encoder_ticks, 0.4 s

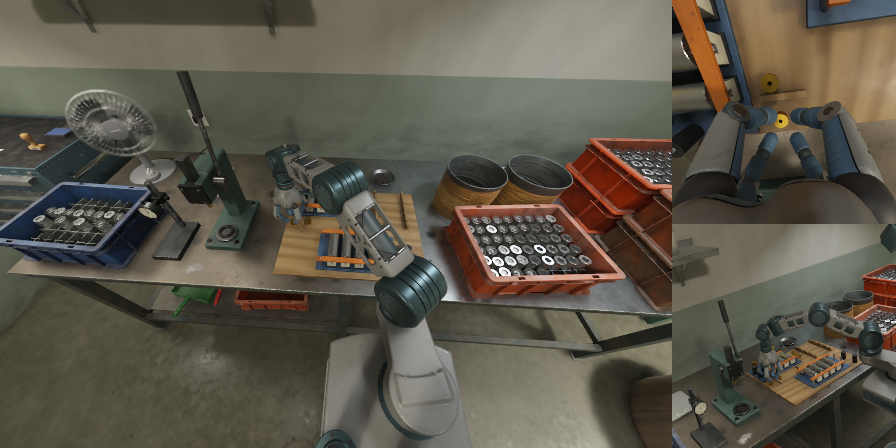R joints -10 -34 53 58 0 68 -84, 589 385 881, 0 0 -100, -62 79 0, 32, tips 0 -26 158, 25 0 158, 0 25 158, -25 0 157. Torso joints 576. Base. Head 4 50. Camera 17 169 1543, 64 5 -77, 8 -100 0
1935,1659,2656,2712,2043,2826,1098,32,0,-26,158,25,0,158,0,25,158,-25,0,157,576,0,0,2048,2099,2621

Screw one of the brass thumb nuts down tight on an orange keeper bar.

1938,1654,2656,2718,2046,2817,1100,32,0,-25,158,25,0,158,0,25,158,-25,0,157,576,0,0,2048,2099,2621
